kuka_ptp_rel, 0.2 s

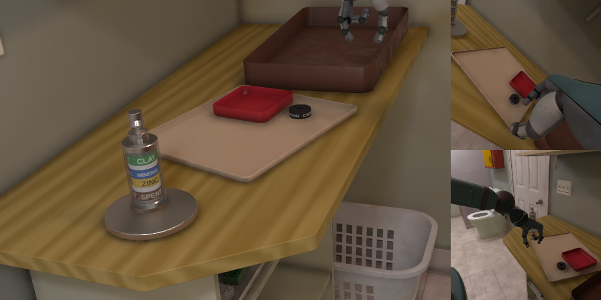R joints 8 -14 126 31 0, 469 -43 194, 0 0 -100, 99 -14 0, 25, tips 15 18 124, 15 74 125, 6 44 74. Torso joints 530. Base. Camera 218 1217 565, 37 -83 -42, -93 -36 -10

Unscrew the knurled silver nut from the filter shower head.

PTP_REL {A1 -6.40, A2 0.40, A3 -1.29, A4 0.98, A5 -0.01}
GRIP(22.3)
SET_thumb({thumb_x 0.0, thumb_y 1.6, thumb_z -0.5})
SET_middle({middle_x 0.2, middle_y 0.0, middle_z 0.9})
